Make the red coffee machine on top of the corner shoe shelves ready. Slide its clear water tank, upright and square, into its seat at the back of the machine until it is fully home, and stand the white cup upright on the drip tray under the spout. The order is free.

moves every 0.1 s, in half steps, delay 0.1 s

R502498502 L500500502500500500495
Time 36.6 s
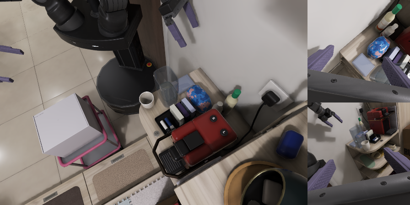C564 R356617349596527492488513402110e280590438 L523627376545583468453491412110e448544465

L498500498495492503500
L495500491486480510484
R500500500 L491500482474464518500
L485498473465448526475
L481500468458438533500
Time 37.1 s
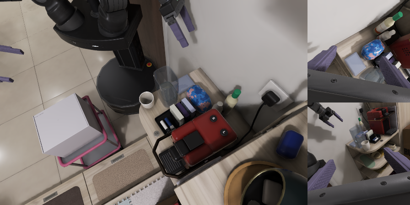C564 R356617349596527492488513402110e280590438 L522627373544583465474475407093e447543463

L482502466455434537481
L482504466457434539500
L482506466457434539484
L482506466457434539500e483490469
L480508466458434541484e485492469
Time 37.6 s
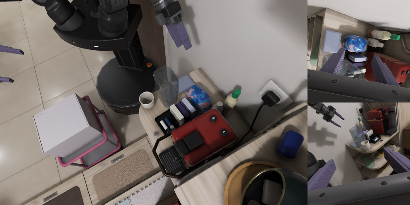C564 R356617349596527492488513402110e280590438 L516628363539581457545442432057e444540456

L480510466459434546500e493494472
L482512466459436546489e498494475
L482512466459436546500e500494476
L479514468461436548500e504494476
L481516468463438548500e508496477
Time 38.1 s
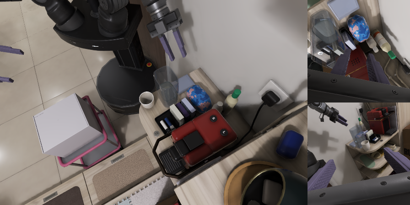C564 R356617349596527492488513402110e280590438 L511631353534579449591459498038e441538447

L483518469465442547500
L486514475473454540500
L489510484481468529500
L494504491489480516500
hold
